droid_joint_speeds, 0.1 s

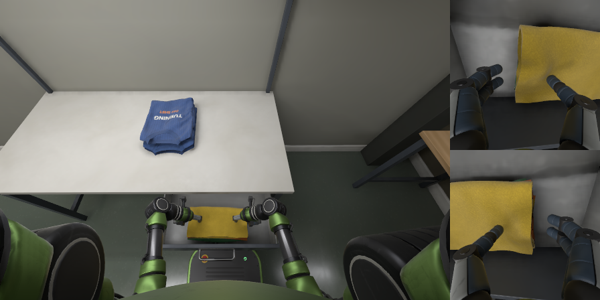R joints -7 -22 97 48 -75 84, 296 -99 718, 0 11 -99, 1 -99 -11, 72, tips 0 -45 146, 12 44 146, -12 44 147. L joints 12 -22 97 45 -88 72, 295 171 719, 0 -11 -99, 0 -99 11, 72, tips 0 45 145, 12 -44 147, -12 -44 147. Torso joints 675. Base. Head 0 57. Camera 101 0 1668, 54 0 -84, 0 -100 0

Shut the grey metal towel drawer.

[0.07, 0.01, -0.01, -0.01, -0.05, -0.05, 0.43, 0.000, 0.000, 0.000, 0.000, 0.000, 0.000, 0.000, 0.000, 0.000, 0.07, 0.00, -0.01, -0.02, -0.04, -0.05, 0.42, 0.000, 0.000, 0.000, 0.000, 0.000, 0.000, 0.000, 0.000, 0.000, 0.000, 0.000, 0.000, 0.00, 0.00, 0.00]
